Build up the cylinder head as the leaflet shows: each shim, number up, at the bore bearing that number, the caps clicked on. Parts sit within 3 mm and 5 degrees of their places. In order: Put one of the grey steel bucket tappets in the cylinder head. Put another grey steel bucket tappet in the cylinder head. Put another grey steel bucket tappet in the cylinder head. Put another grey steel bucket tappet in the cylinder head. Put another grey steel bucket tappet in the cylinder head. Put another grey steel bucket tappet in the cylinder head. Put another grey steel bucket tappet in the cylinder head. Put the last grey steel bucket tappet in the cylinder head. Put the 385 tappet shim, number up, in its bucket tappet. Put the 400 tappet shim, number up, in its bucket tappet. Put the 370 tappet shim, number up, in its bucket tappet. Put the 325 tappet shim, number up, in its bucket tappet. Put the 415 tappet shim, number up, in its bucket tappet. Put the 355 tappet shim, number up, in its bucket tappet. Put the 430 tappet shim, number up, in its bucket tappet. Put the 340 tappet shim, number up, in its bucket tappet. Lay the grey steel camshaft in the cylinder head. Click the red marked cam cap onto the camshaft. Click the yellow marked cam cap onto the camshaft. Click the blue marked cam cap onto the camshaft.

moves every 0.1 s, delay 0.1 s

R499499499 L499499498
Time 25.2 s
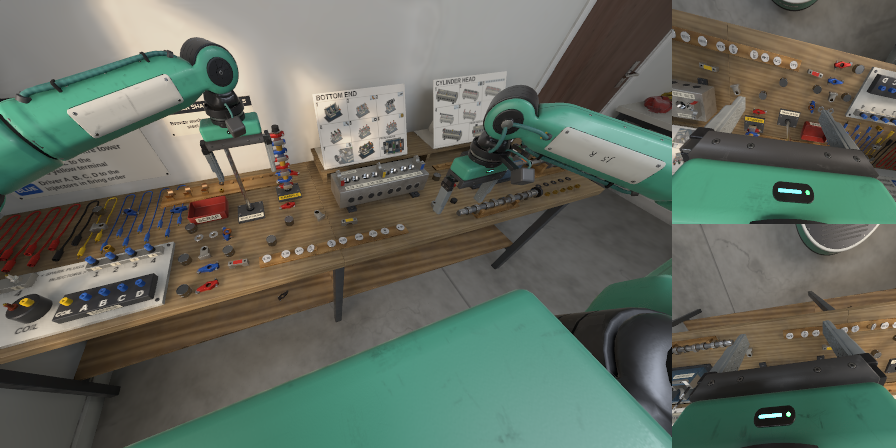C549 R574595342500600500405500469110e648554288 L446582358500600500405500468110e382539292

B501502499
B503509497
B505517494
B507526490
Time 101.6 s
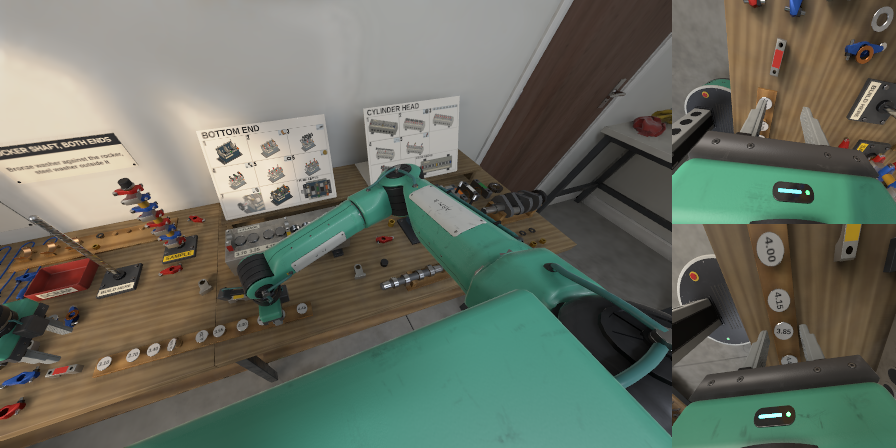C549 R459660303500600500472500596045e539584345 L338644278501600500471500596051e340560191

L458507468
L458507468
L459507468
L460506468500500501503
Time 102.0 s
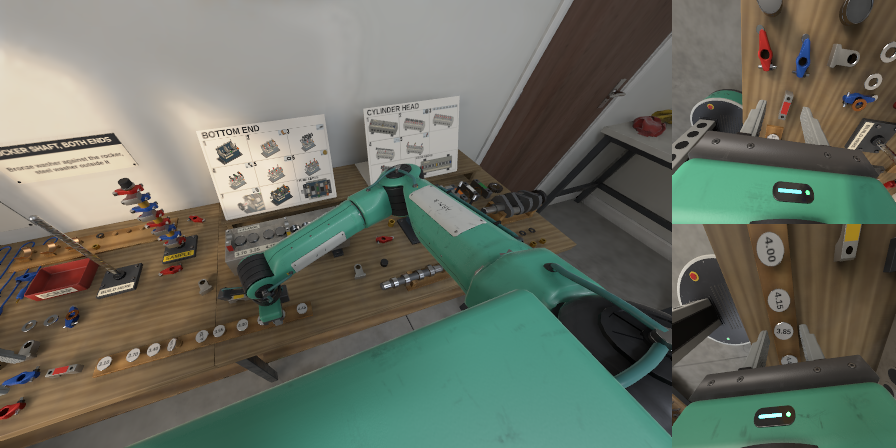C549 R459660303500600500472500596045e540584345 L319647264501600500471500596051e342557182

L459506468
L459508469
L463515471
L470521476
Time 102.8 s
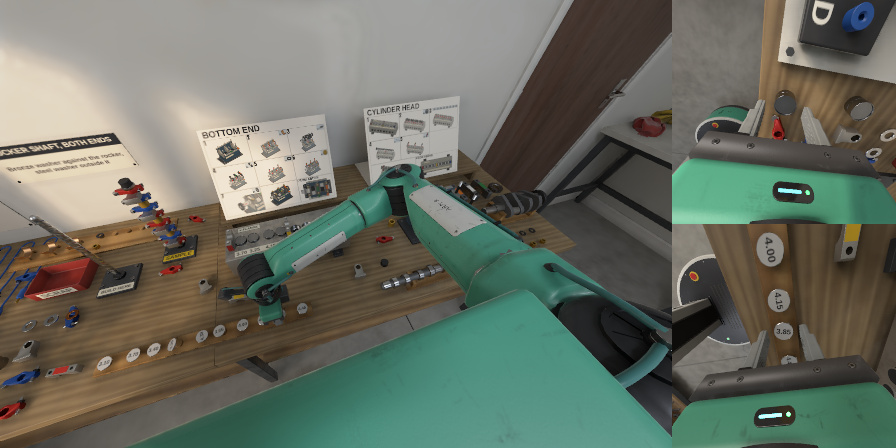C549 R459660303500600500472500596045e540584345 L294660245500600500471500596054e343558182

hold
hold
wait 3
L502498500
hold
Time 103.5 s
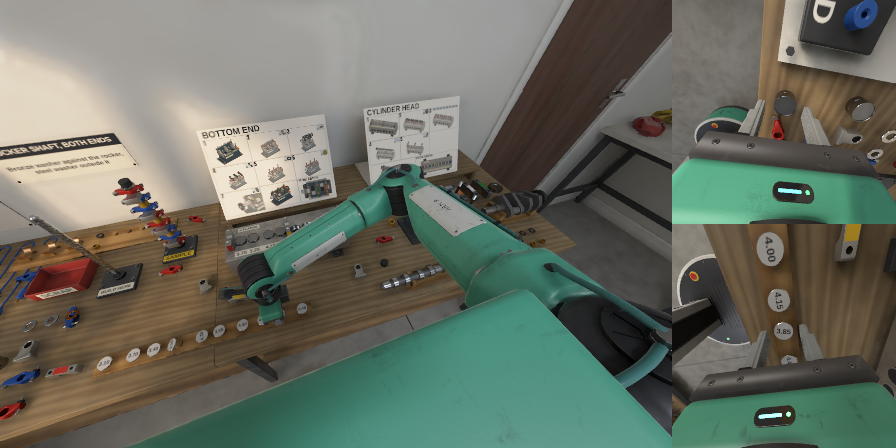C549 R459660303500600500472500596045e540584345 L294661246500600500471500596054e343558182

hold
hold
L501502499
L500505499
L500506500
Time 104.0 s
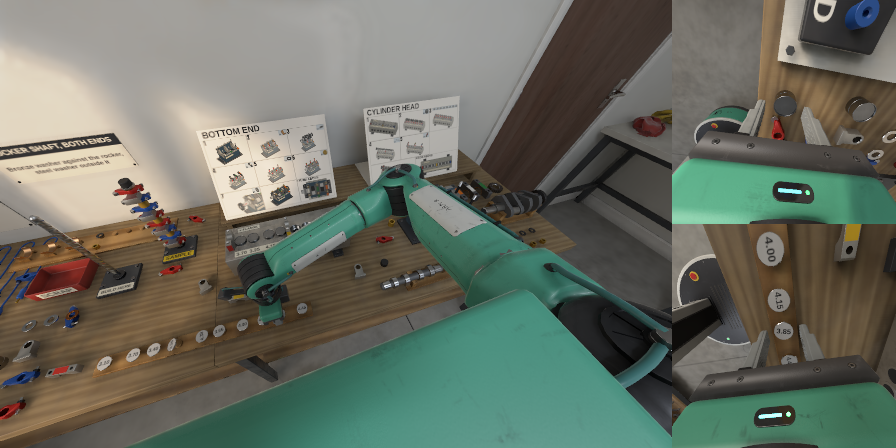C549 R459660303500600500472500596045e540584345 L294661246500600500471500596054e342558182

L500506500
hold
hold
L501498500501500500497
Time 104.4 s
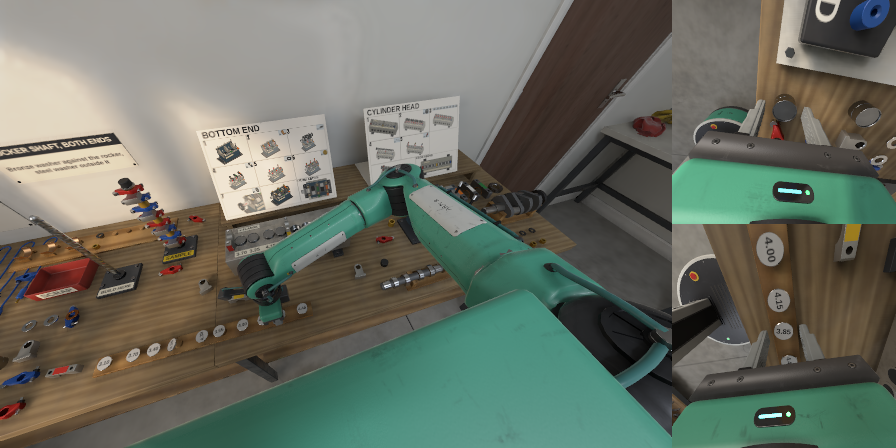C549 R459660303500600500472500596045e540584345 L294664246500600500471500596054e342559184

hold
L501499499
hold
L501499499500500500471
hold
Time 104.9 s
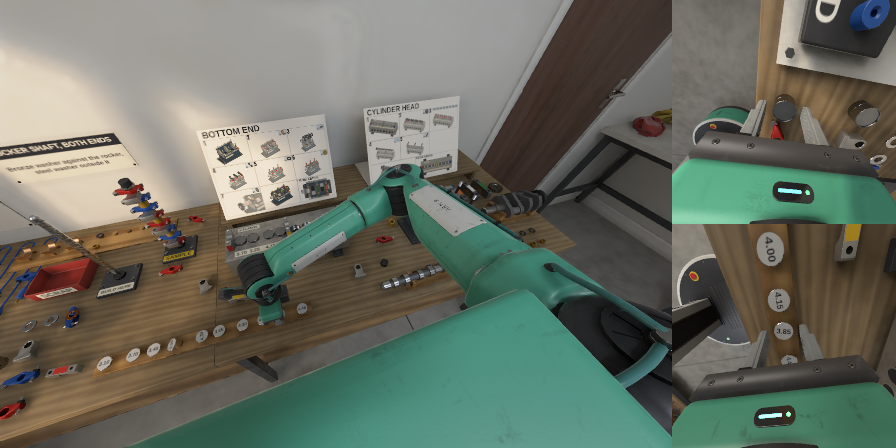C549 R459660303500600500472500596045e540584345 L294664246500600500471500596051e342559184

L502498500
hold
hold
hold
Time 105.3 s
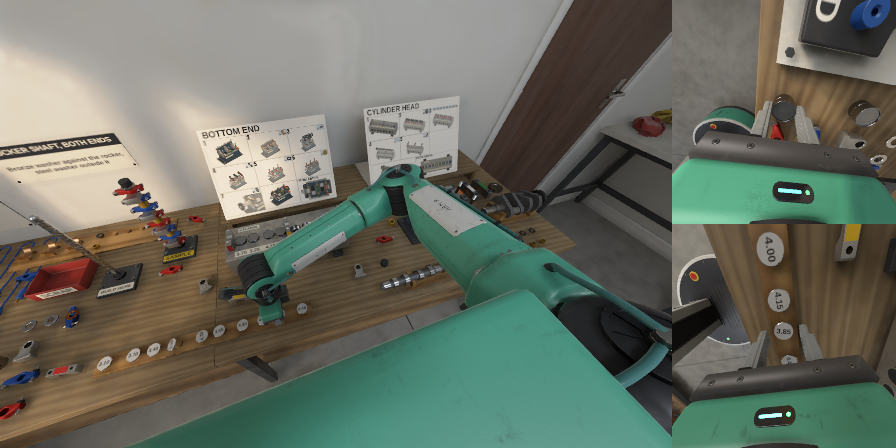C549 R459660303500600500472500596045e540584345 L294664246500600500471500596034e342559184

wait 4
L501489499
L501478500
L506465503
L513458507
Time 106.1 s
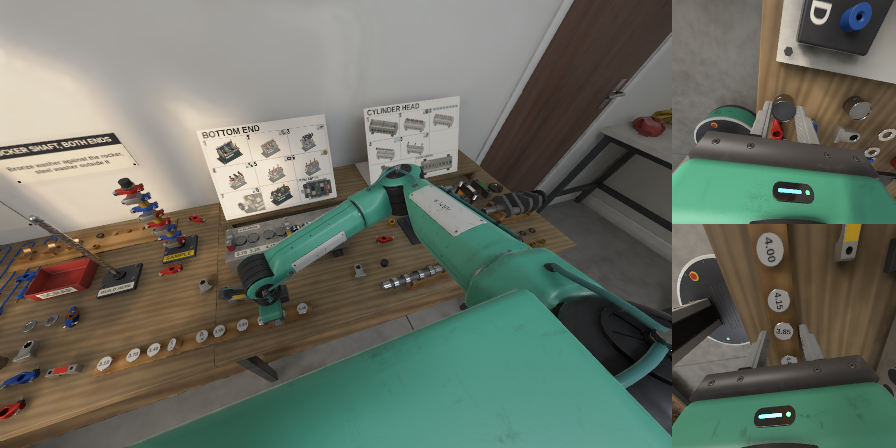C549 R460660303500600500472500596045e540584345 L294658246500600500471500596034e343558182

L527466517
L539479526
L544487530
L545489531
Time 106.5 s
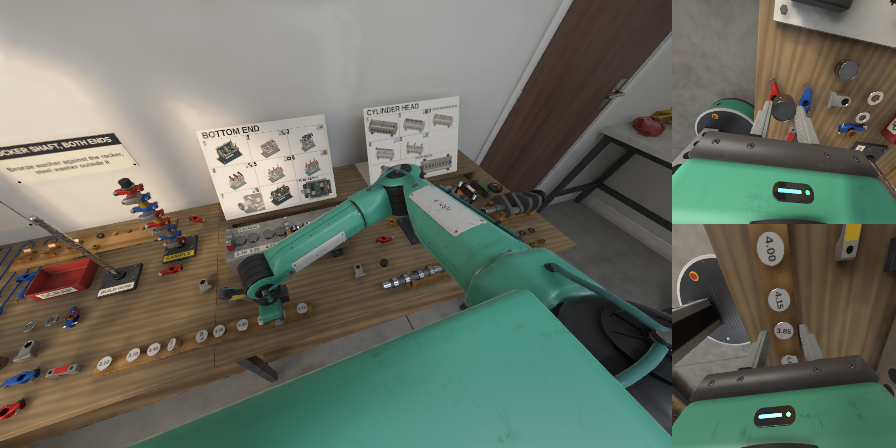C549 R459660303500600500472500596045e540584345 L307645255500600500471500596034e344555177

L545489531500500500500
L545488531
L546488531
L546488531
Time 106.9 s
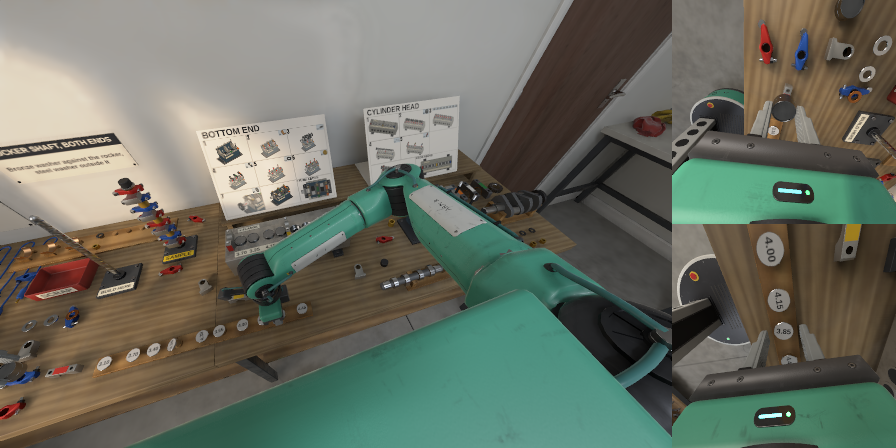C549 R459660303500600500472500596045e540584345 L326641268499600500471500596034e343556181

L545488531
L545489531
L545489531e492506532
L545489530e494505534
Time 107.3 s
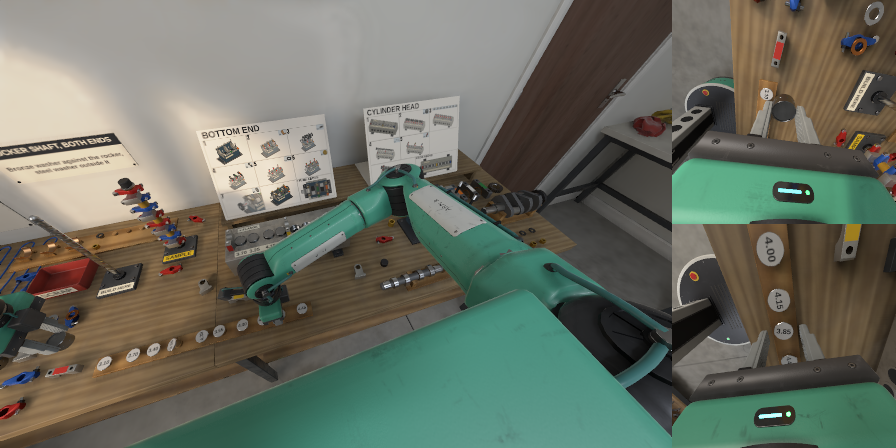C549 R459660303500600500472500596045e539584345 L346637282500600500471500596034e340560191

L545487531e495507536
L545489530
L545489530
L545488531
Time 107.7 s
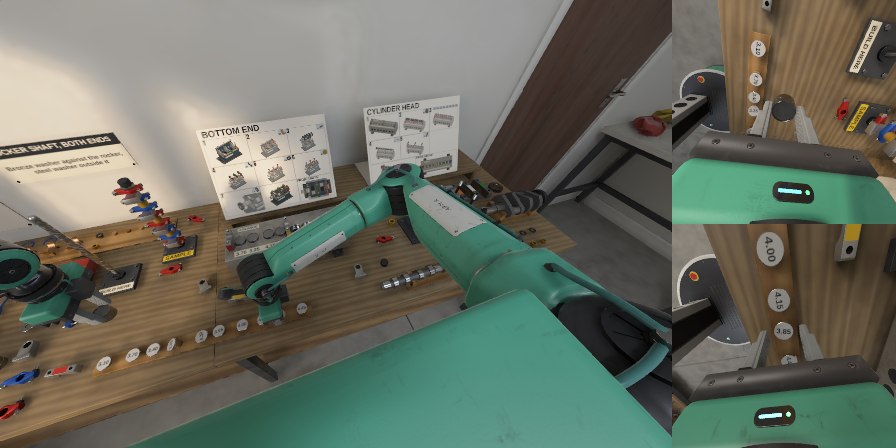C549 R459659303500600500472500596045e539584345 L366632296500600500471500596034e338562206

L545488531
L545489531
L545489531500500500500
L545488530
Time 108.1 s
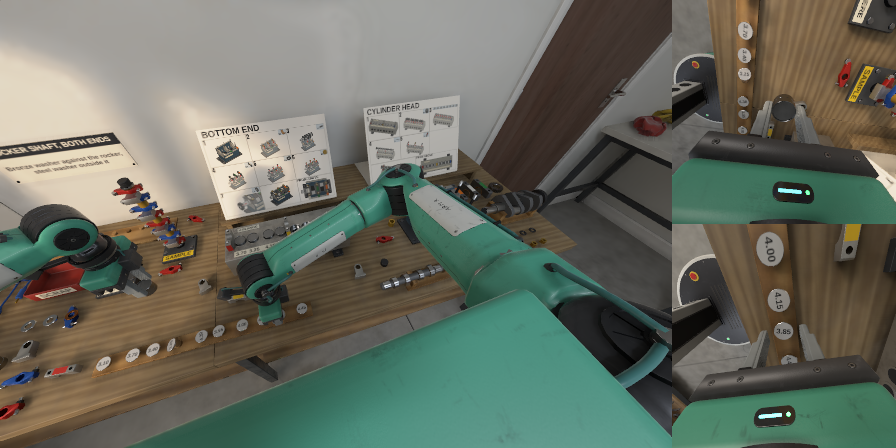C549 R459659303500600500472500596045e539584344 L385627310500600500471500596034e340566226

L545488530e514500551
L545488531
L545489530
L546489530
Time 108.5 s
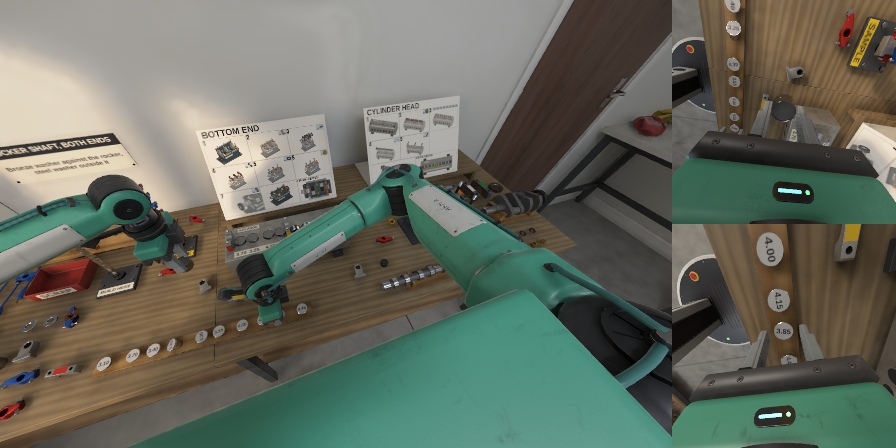C549 R459660303500600500472500596045e539584344 L405623323500600500471500596034e346567248

L545489531
L545490531e529499546
L545493531e532496545
L546496531
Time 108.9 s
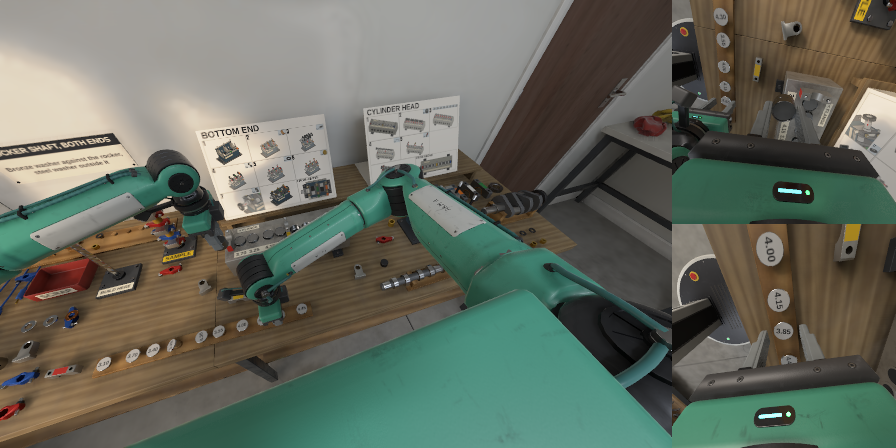C549 R459660302500600500472500596045e539584344 L425619337500600500471500596034e358567269

L546499531
L545501530
L545505530
L544508530
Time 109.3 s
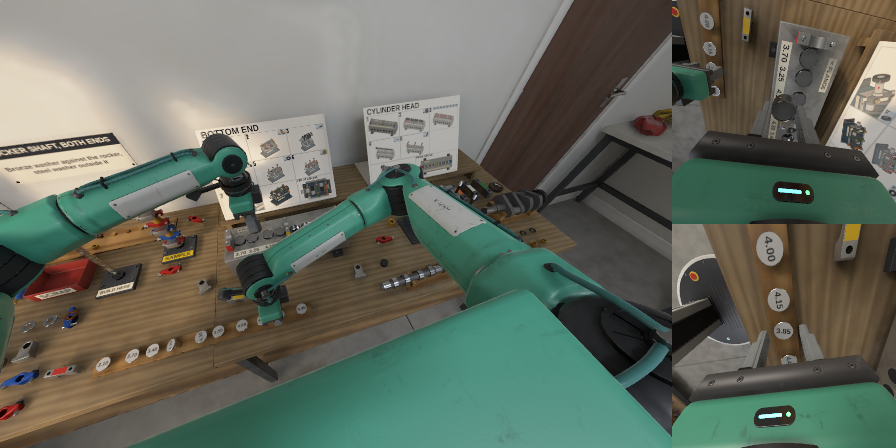C549 R459660302500600500472500596045e539584344 L444619351500600500471500596034e374567287

L543511530e545504529
L540512527e544504525
L531510520e534505517
L519507513e522504510
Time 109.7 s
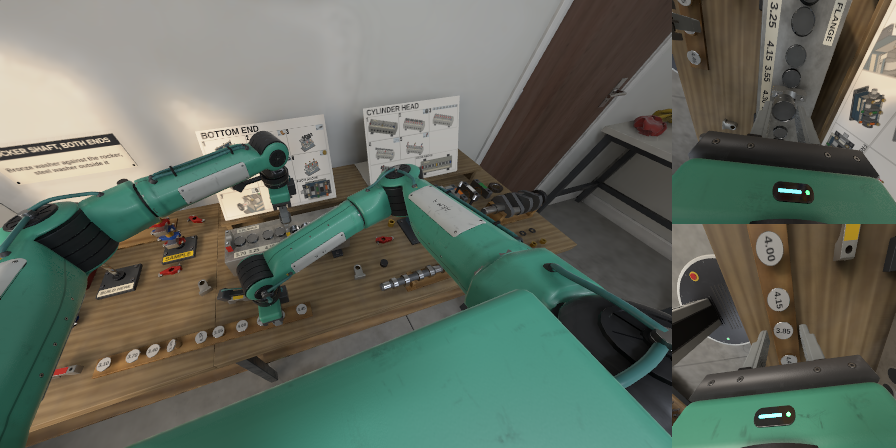C549 R459660302500600500472500596045e538584344 L463625363500600499471501596034e393569299

L507503506
hold
hold
hold
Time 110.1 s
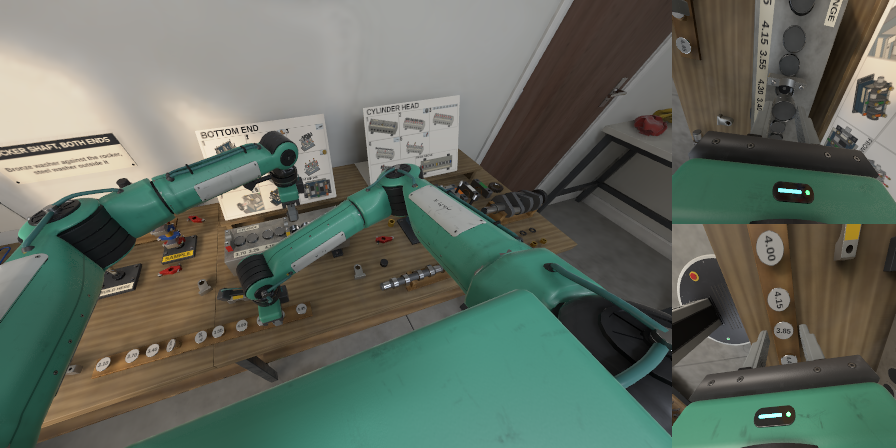C549 R459660302500600500472500596045e539584344 L466626366500600500471500596034e399570302

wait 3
L500499498
hold
hold
L500499499
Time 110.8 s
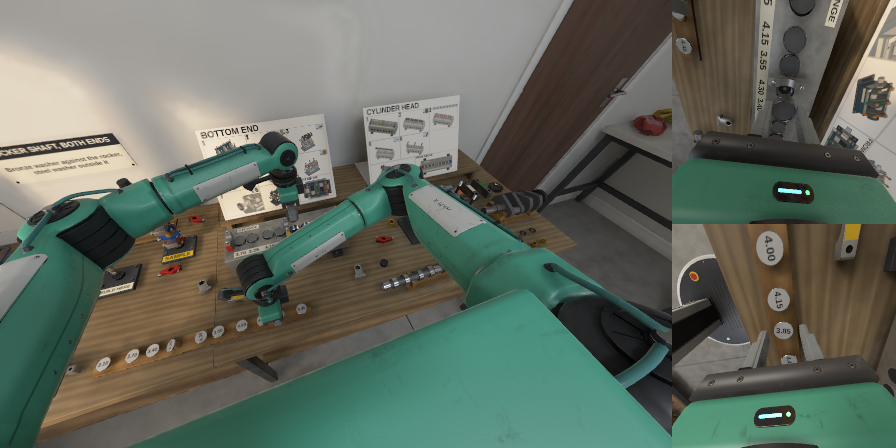C549 R459660302500600500472500596045e539584344 L466626366500600500471500596034e399570301

hold
L500504499
L499512499
L499520500
L499527499
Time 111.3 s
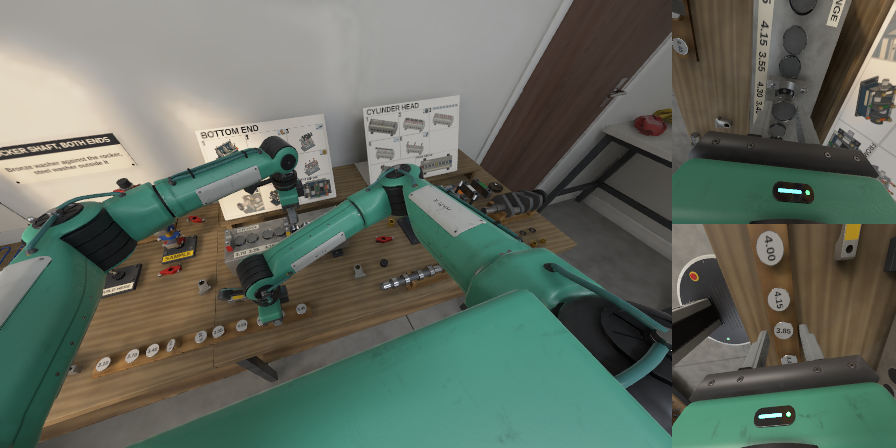C549 R459660302500600500472500596045e539584344 L465630366500600500471500596034e399571301

L499525499
L499519499
L500513499
L500511498
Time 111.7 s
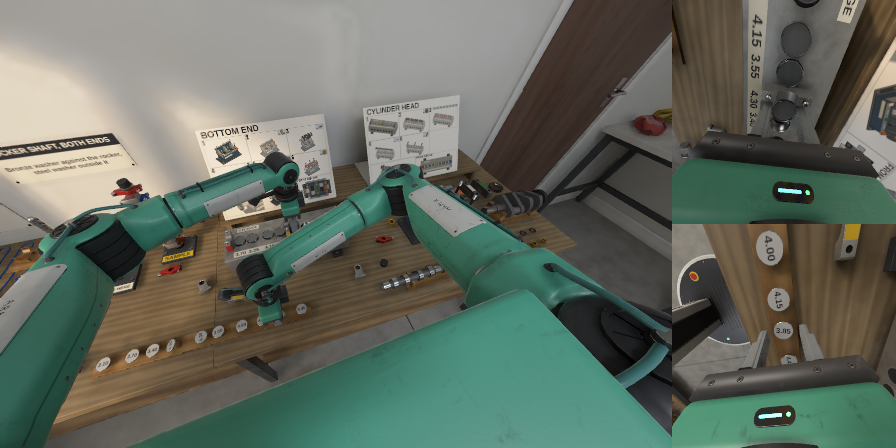C549 R459660302500600500472500596045e539584344 L465640366501600500471500596034e400577300

L499509499
hold
hold
hold
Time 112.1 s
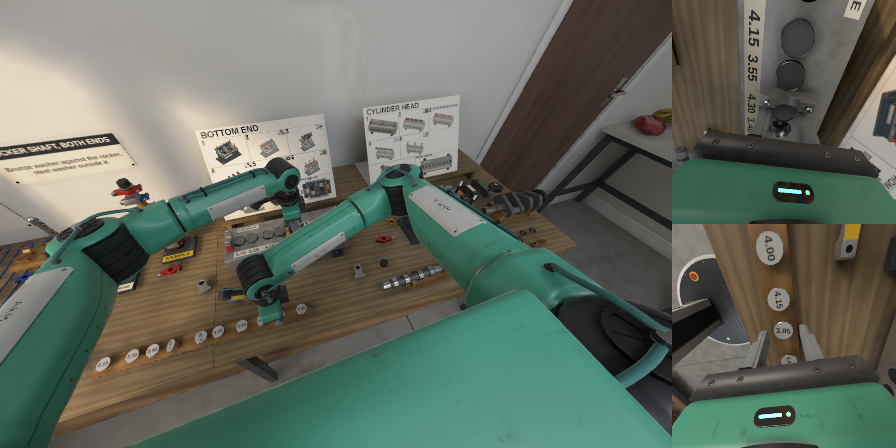C549 R459660302500600500472500596045e539584344 L465644366501600500471500596034e400579300

L500498498500500501511
hold
hold
L500499499
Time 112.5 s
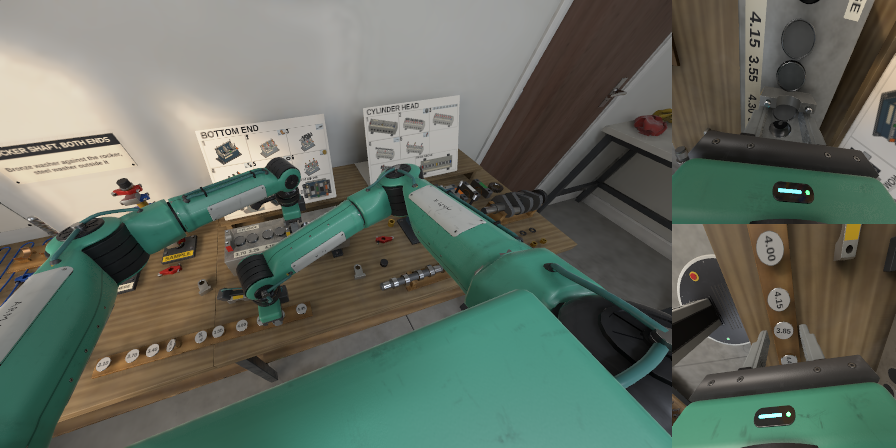C549 R459660302500600500472500596045e539584344 L465644366500600500471500596045e400579300

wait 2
L500491499
L500480499e499489502
L499466497e495480502
L496458493
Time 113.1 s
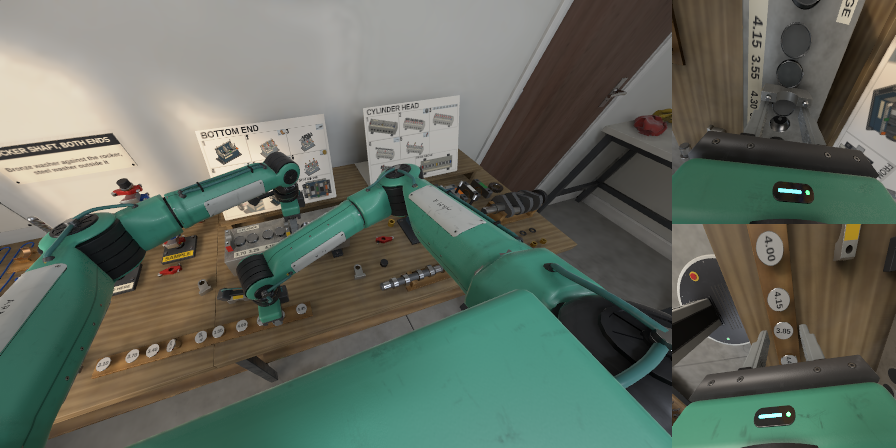C549 R459660302500600500472500596045e539584344 L465638366500600500471500596045e400577300

L485464480
L474476467
L467486461
L464492460
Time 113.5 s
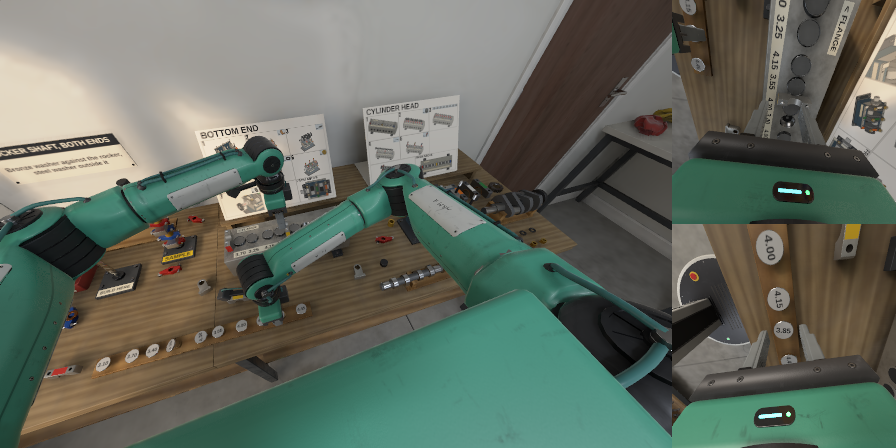C549 R459660302500600500472500596045e538584344 L457624356500600501471499596045e389570297

L461496462e459499469
L459500467499500500503e461498467
L455504472e462499464
L453507475
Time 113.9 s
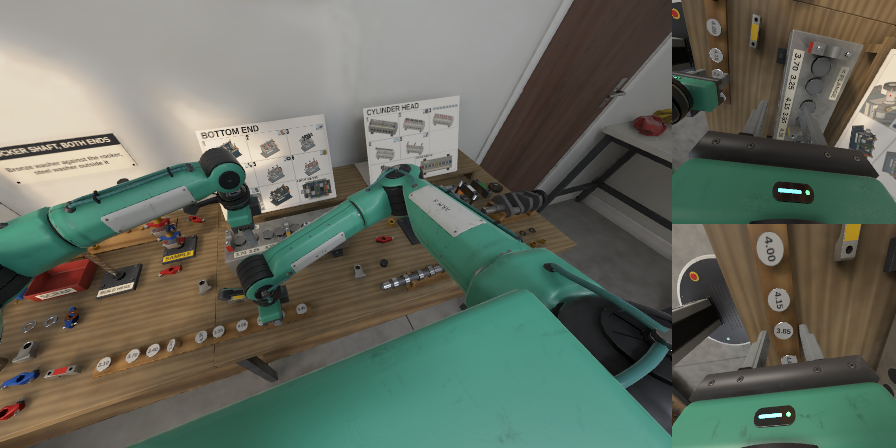C549 R459660302500600500472500596045e539584344 L439623341500600501471499596048e371569283

L452508477
L453508478
L454508478500500500500
L453508478
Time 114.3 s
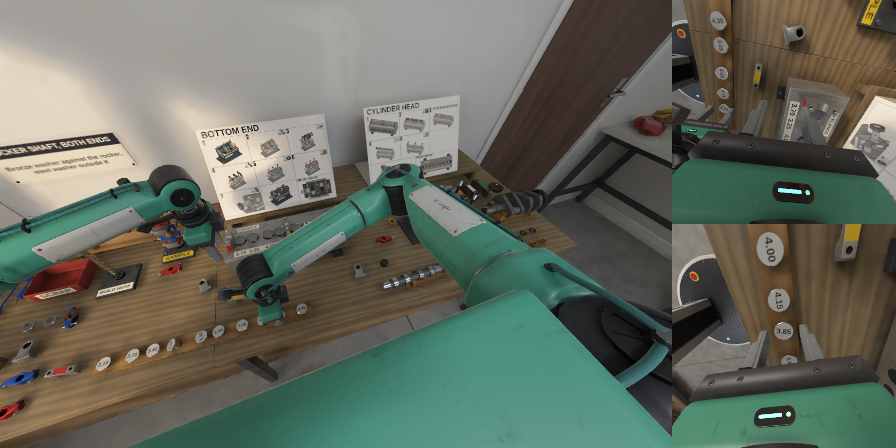C549 R459660302500600500472500596045e539584344 L417627332500600500471500596048e356569266

L453508478e479498459
L453507478e482497460
L453507479e485496462
L453508479
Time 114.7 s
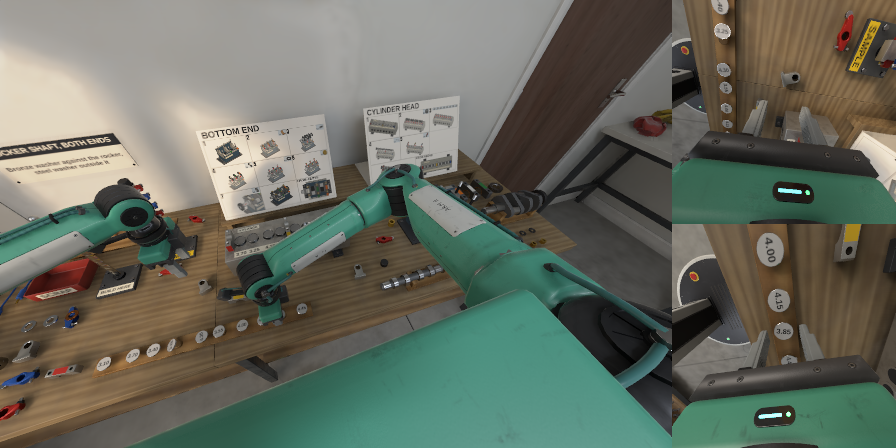C549 R459660302500600500472500596045e539584344 L396631322500600500471500596048e346569248

L454508479
L453508478
L453507479
L453507479500500500503
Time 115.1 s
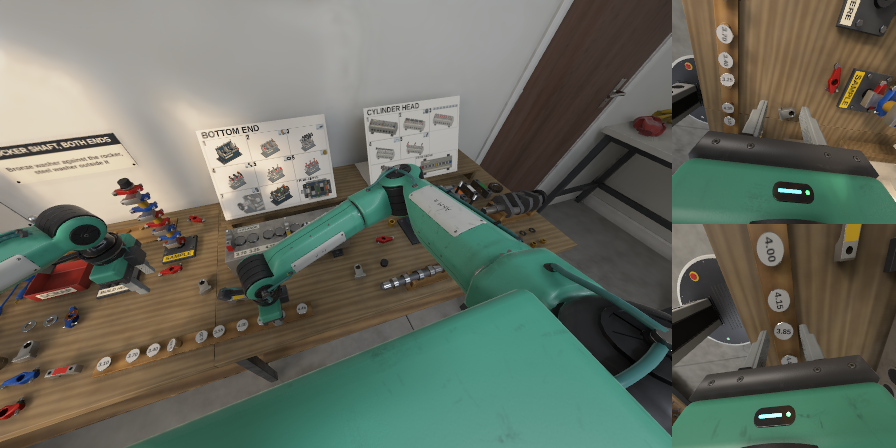C549 R459660303500600500472500596045e539584344 L374635313500600500471500596048e341568230

L454508479
L454508479e498495475
L453507478e498492475
L453507479
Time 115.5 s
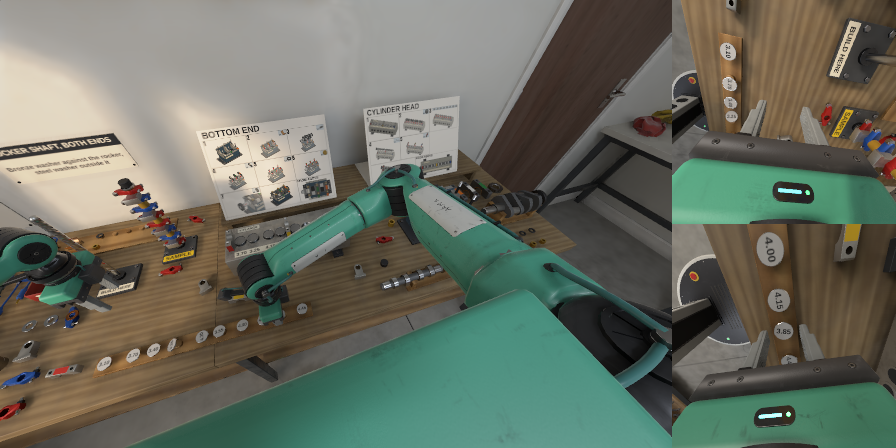C549 R459660303500600500472500596045e539584344 L353639304500600500471500596051e339566216

L454507479
L453507479
L453508478
L454508478
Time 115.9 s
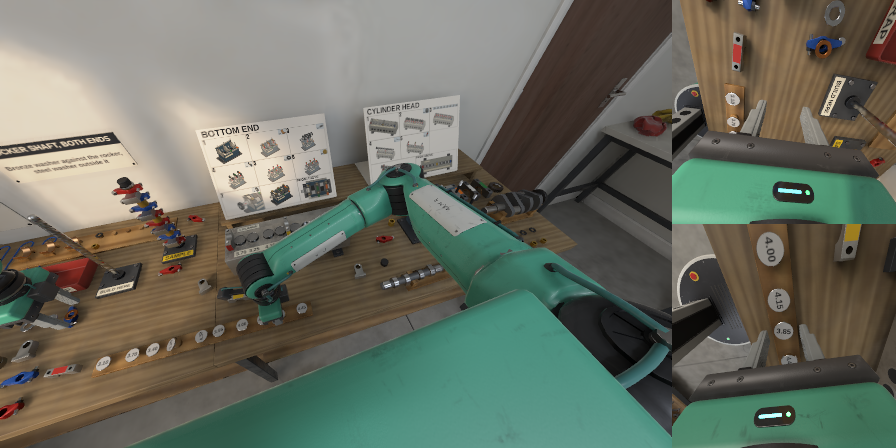C549 R459659303500600500472500596045e539584345 L332642295500600500471500596051e339564206

L453507479
L453507479500500501503
L453507479
L453507478e499500505
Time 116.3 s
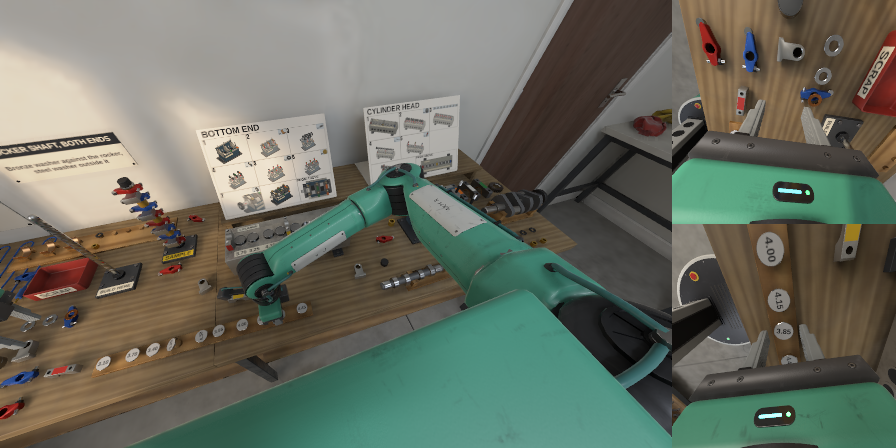C549 R459659303500600500472500596045e540584345 L310646286500600500471500596054e339564202

L453508478
L454508480
L459515481
L467522485
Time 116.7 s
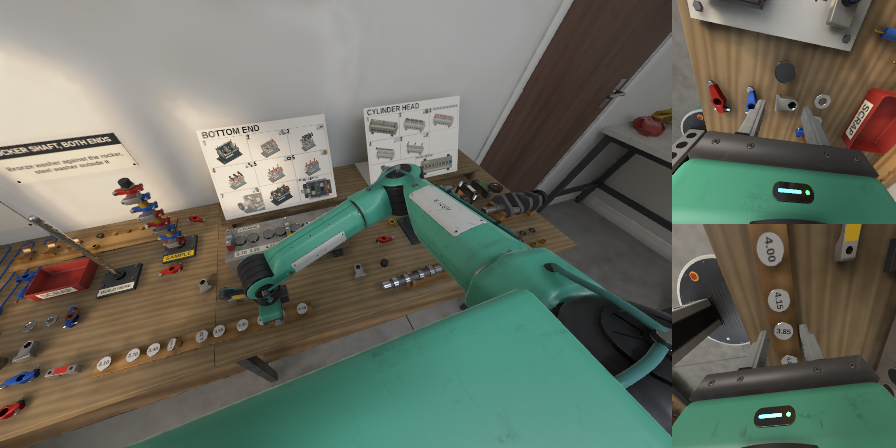C549 R459660303500600500472500596045e540584345 L289651277500600500471500596054e339565204

L481522491
L494518497
L501509499
hold
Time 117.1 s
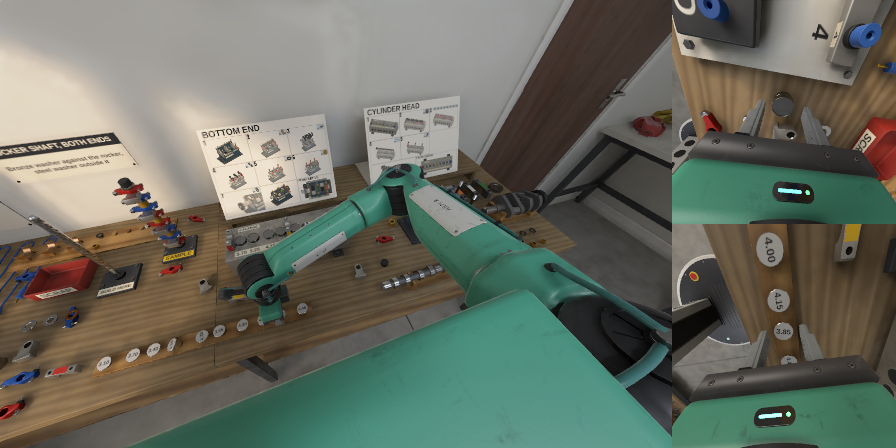C549 R460660303500600500472500596045e540584344 L281660274500600500471500596054e339570209

hold
hold
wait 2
L502498500
L502497501
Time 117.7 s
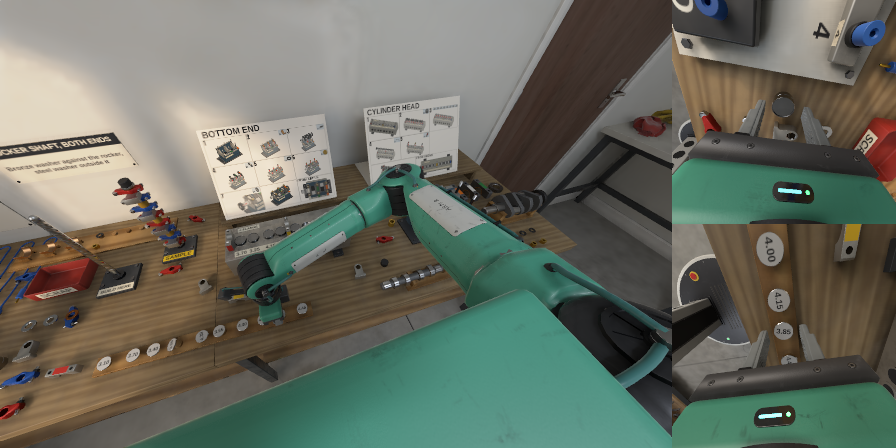C549 R459660303500600500472500596045e540584345 L282660274500600500471500596054e339570209

L502497500
hold
hold
hold
L502503499
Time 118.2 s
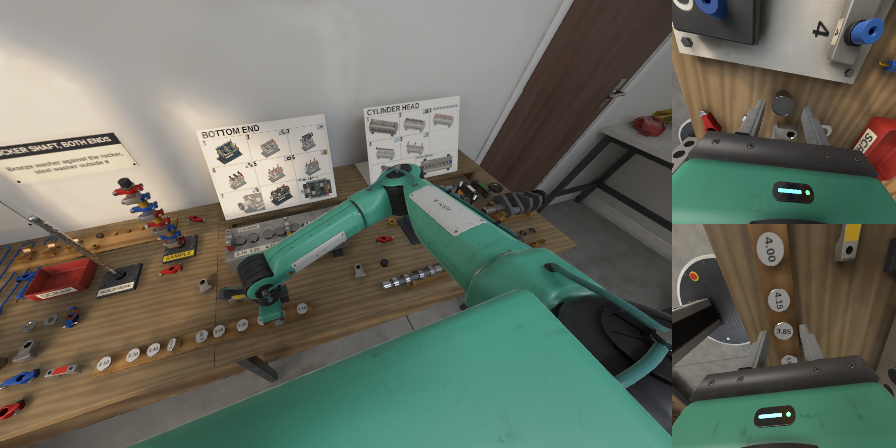C549 R459660303500600500472500596045e540584345 L282660274500600500471500596054e339570209

L502506499
L502507499500499500500
L502506498
L502503498
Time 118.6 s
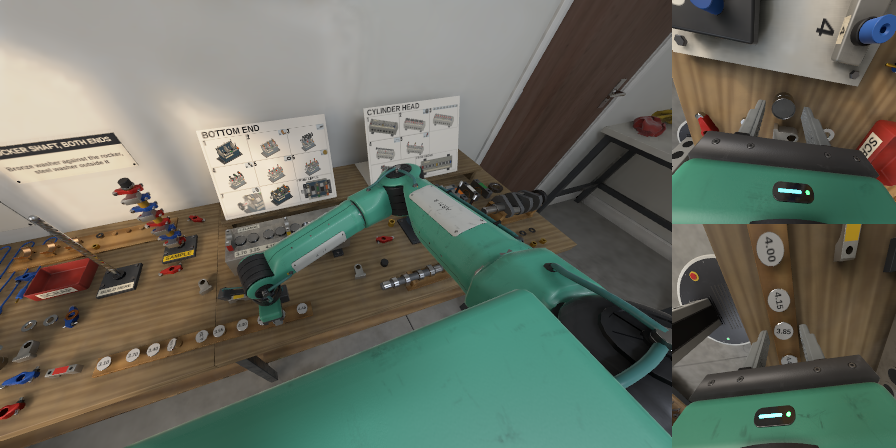C549 R459660303500600500472500596045e540584345 L282663274500600500470500595054e339571210

L501500499
hold
L501498499500500500497
hold
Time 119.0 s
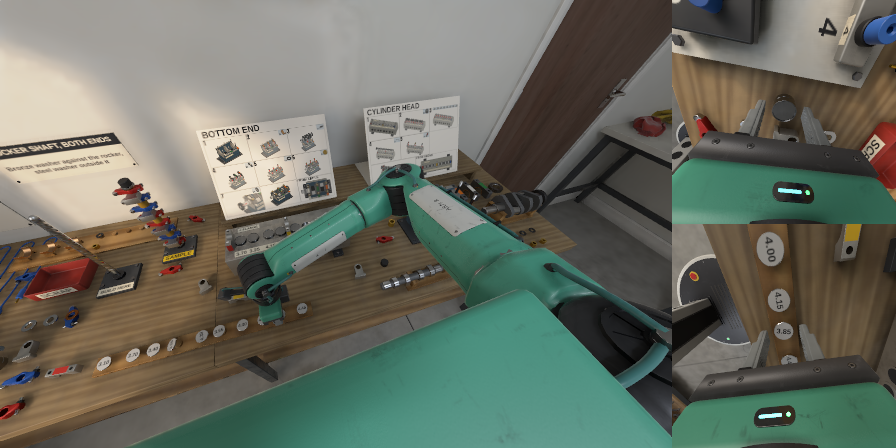C549 R459660303500600500472500596045e540584345 L282664274500600500470500595053e339571210

L502498499500500500471
hold
hold
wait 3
L501490500
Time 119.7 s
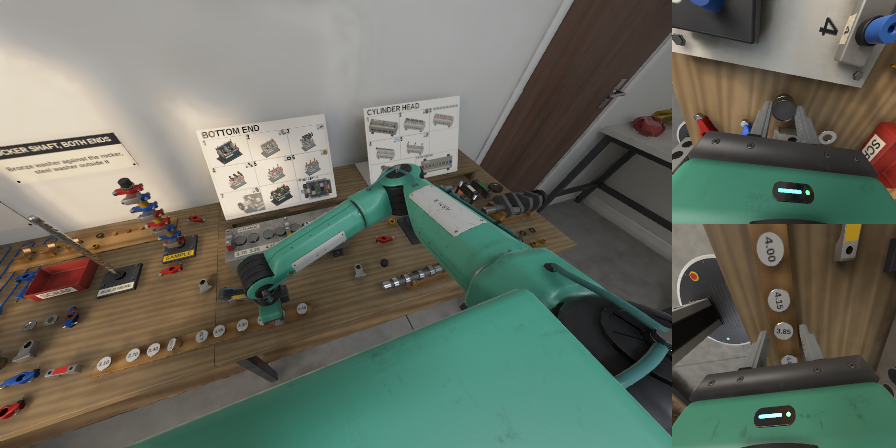C549 R459660303500600500472500596045e540584345 L282664274500600500470500595034e339571210

L502480500
L506467501
L513459504
L527466510
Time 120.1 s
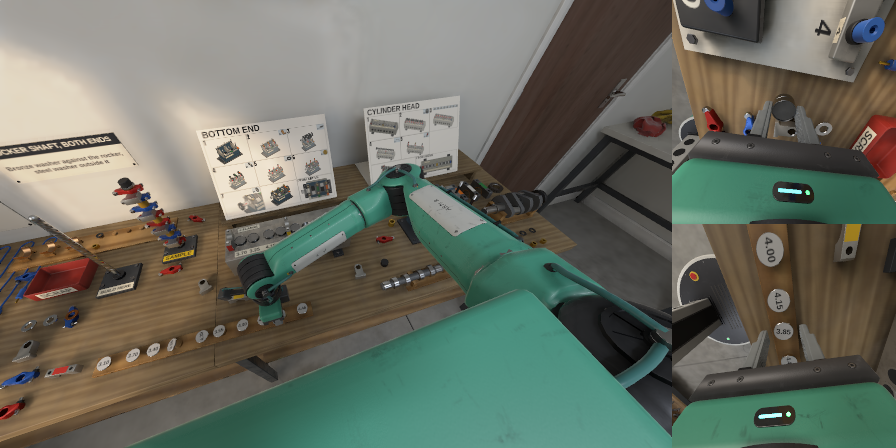C549 R460660303500600500472500596045e540584344 L283656274500600500470500595034e339568207

L542480517e500490491
L549488521e500492496
L550490521
L550491521
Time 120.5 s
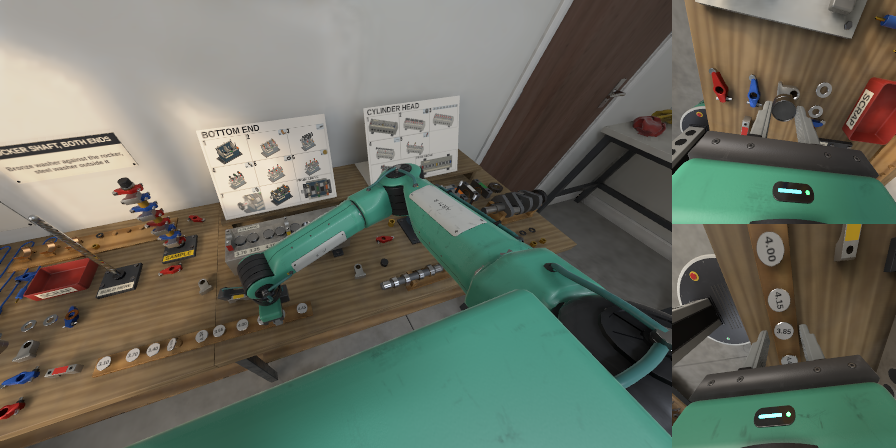C549 R459660303500600500472500596045e540584345 L299646281499600500470500595034e339563201

L549491520
L550491520
L550491521
L550490521
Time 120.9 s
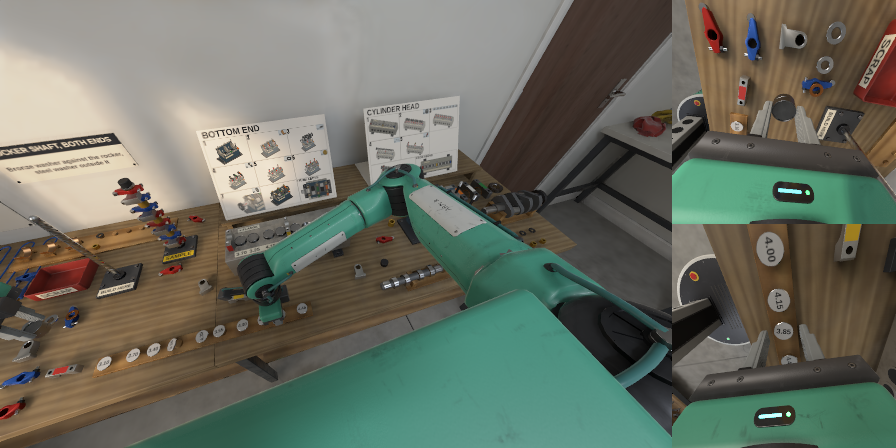C549 R459660303500600500472500596045e540584345 L320643290499600500470500595034e339563202

L549490520
L549491520
L549491520e499501522
L550491520
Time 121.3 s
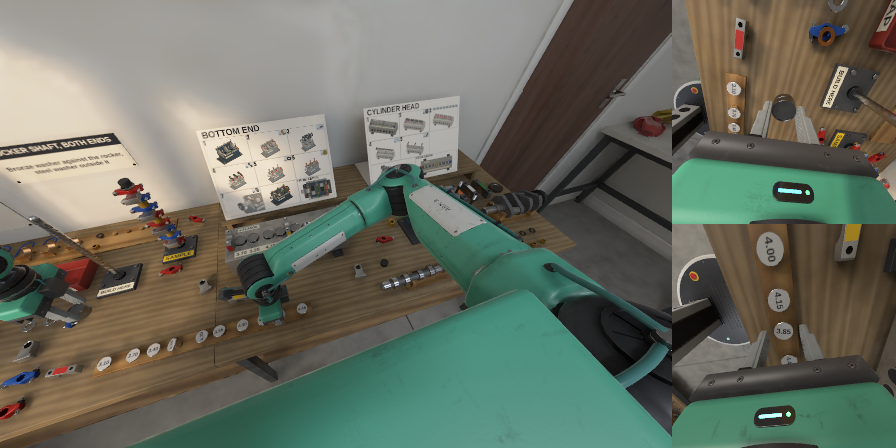C549 R459660303500600500472500596045e539584344 L342639299500600500470500595034e339565209

L550490521
L549490520
L549491520
L549491520
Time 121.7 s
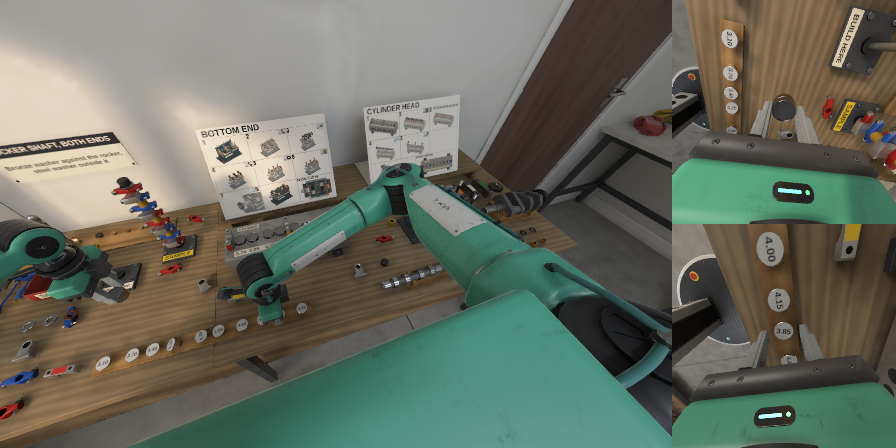C549 R459659303500600500472500596045e539583344 L364635308500600500470500595034e339565220

L550490521
L549490521e509502540
L550491520e511501541
L550491520
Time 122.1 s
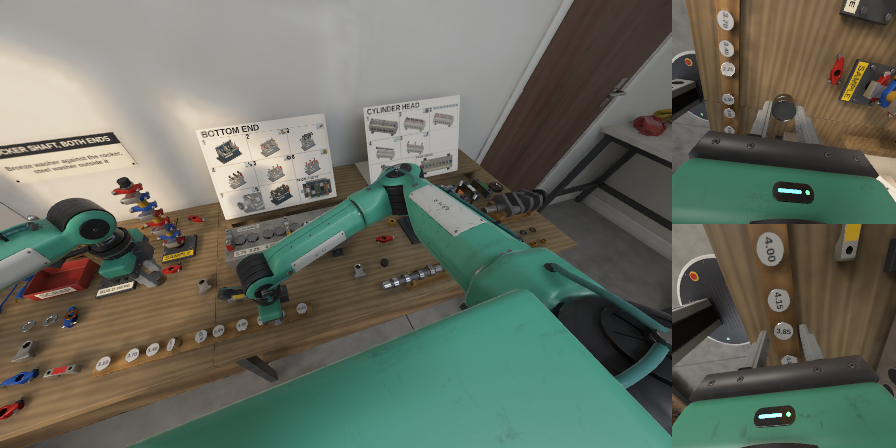C549 R459660303500600500472500596045e539584344 L385632317500600500470500595034e342568236

L549492520
L549491520
L549491520
L549490520e524500543
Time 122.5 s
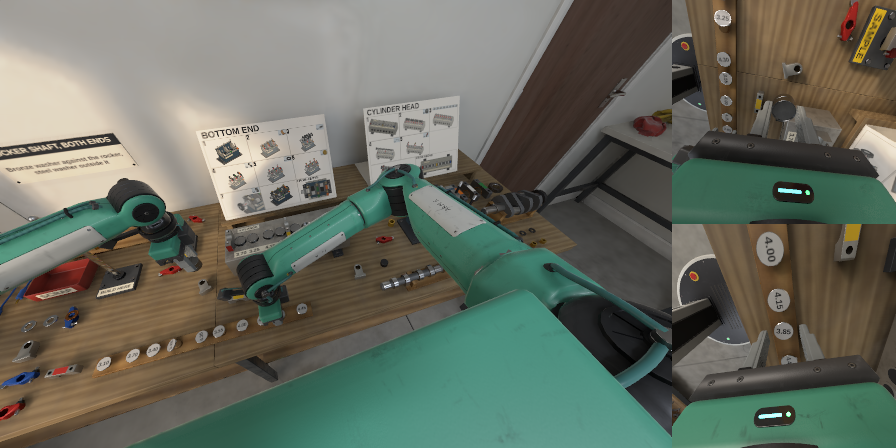C549 R459660302500600500472500596045e539584344 L407629326500600500470500595034e349570254

L549490520e527499543
L550491521e529498542
L550492521
L548492523
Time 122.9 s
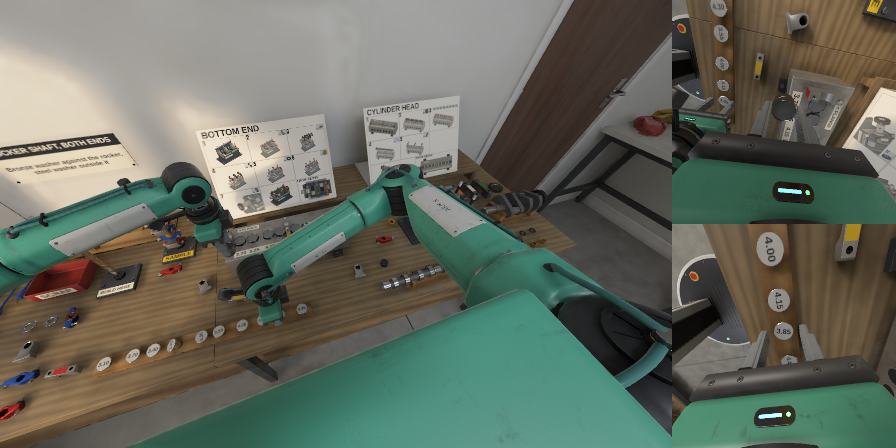C549 R459660302500600500472500596045e539584344 L428626335500600500470500595034e361569273

L547494524
L546496526
L545497529
L543499531
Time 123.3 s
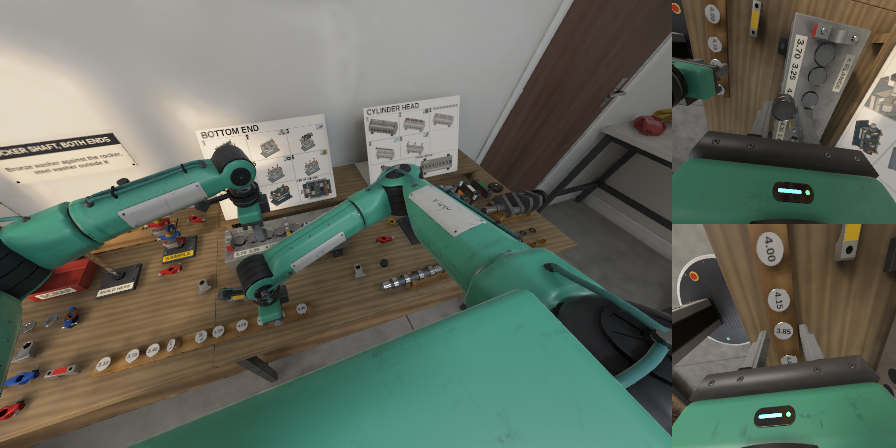C549 R459660302500600500472500596045e539584344 L449623346500600499470501595034e377570289

L541501533e545497528
L538504535
L534504534
L524504525
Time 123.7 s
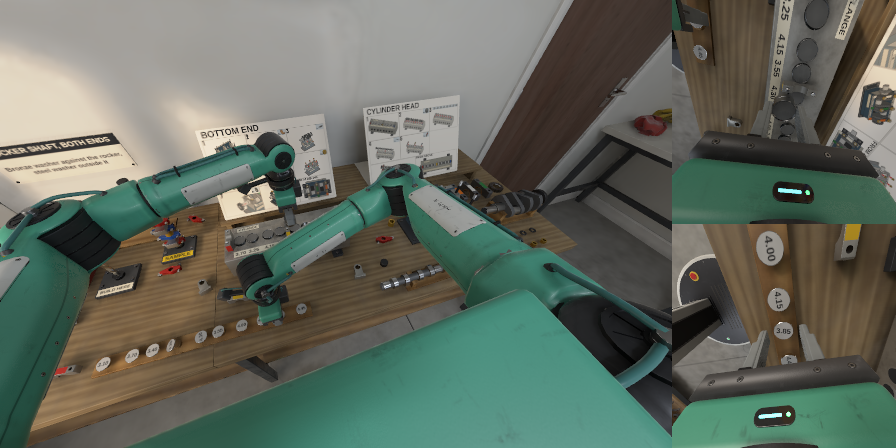C549 R459660302500600500472500596045e539584344 L467624361500600499470501595034e397569301

L514502516
L505501507
L501499502
L500499499
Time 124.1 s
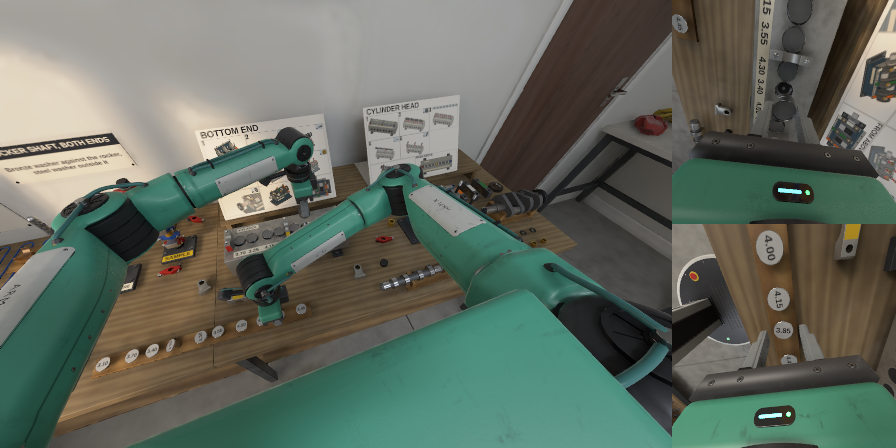C549 R459659302500600500472500596045e538584344 L475626369500600500470500595034e408569305

hold
hold
hold
L499499498
L498499498
